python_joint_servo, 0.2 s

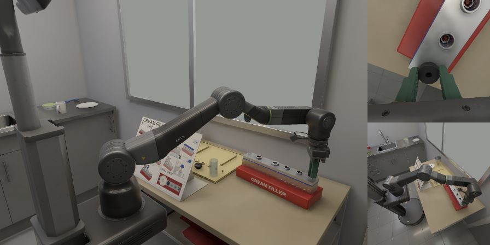R joints 28 73 22 0 85 -150, 692 -416 138, 0 0 -100, 85 52 0, 30. Torso joints 545. Base. Camera -298 -728 665, 65 70 -32, 73 -69 -2
arm.servo_j([0.496, 1.282, 0.380, 0.002, 1.480, -2.614])
arm.gripper.move(0.030)
torso.move(0.545)
base.move(0.000, 0.000, 0.000)

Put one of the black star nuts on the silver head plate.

arm.servo_j([0.496, 1.285, 0.385, 0.001, 1.471, -2.613])
arm.gripper.move(0.000)
